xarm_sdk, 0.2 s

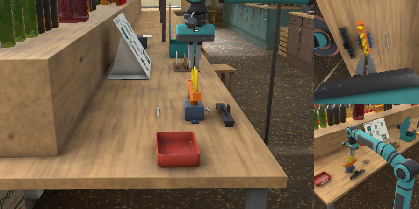R 662 29 1058, 0 0 -100, 98 19 0, 6. Camera 575 1139 1290, 17 -93 -31, -98 -18 -1
arm.set_servo_cartesian([662.1, 28.7, 1058.2, -180.0, 0.0, 100.9])
arm.set_gripper_position(48)

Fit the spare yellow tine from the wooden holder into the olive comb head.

arm.set_servo_cartesian([662.2, 28.6, 1054.0, -180.0, -0.1, 100.9])
arm.set_gripper_position(0)
